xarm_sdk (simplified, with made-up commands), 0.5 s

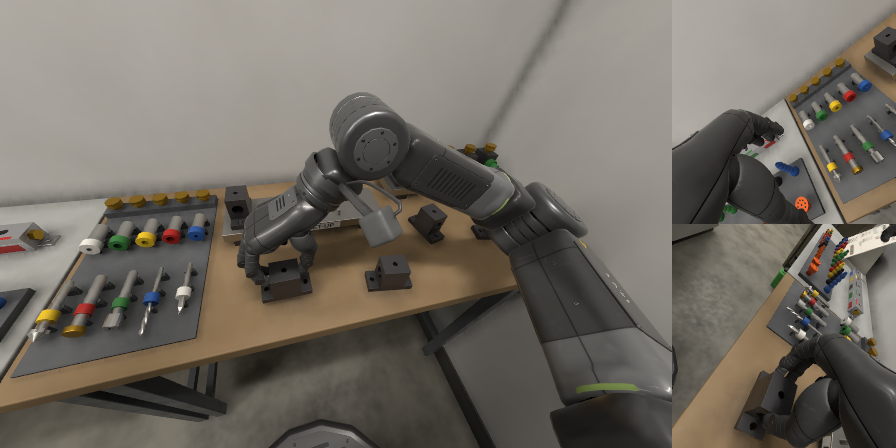R 409 -9 66, 0 0 -100, -1 100 0, 38, tips 15 19 124, 24 72 125, 6 72 126, -10 41 58, -22 41 53. L 387 325 212, 0 0 -100, -100 0 0, 96, tips 15 12 123, 21 -106 124, 4 -106 125, -13 -107 122, -28 -104 102. Base. Head -15 31. Camera 218 -22 362, 66 -22 -72, -24 -97 7
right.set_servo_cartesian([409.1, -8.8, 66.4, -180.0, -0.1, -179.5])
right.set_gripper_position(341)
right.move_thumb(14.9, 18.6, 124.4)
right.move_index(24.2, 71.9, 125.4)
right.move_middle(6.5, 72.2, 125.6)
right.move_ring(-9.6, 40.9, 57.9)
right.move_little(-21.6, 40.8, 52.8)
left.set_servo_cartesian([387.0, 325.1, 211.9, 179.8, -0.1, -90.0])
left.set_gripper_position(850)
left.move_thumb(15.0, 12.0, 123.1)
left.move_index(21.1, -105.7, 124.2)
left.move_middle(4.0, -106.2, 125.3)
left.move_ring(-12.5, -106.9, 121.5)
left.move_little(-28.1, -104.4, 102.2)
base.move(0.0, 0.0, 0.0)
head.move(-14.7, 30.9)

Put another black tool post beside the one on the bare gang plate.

right.set_servo_cartesian([448.8, -7.9, 120.8, -180.0, -0.2, -192.1])
right.set_gripper_position(208)
right.move_thumb(17.3, 44.2, 117.5)
right.move_index(22.3, 59.9, 122.5)
right.move_middle(5.7, 59.0, 120.8)
right.move_ring(-10.6, 42.1, 56.5)
right.move_little(-21.6, 41.8, 50.8)
left.set_servo_cartesian([386.3, 325.6, 212.0, 179.8, -0.1, -90.0])
base.move(0.0, 0.1, 0.0)
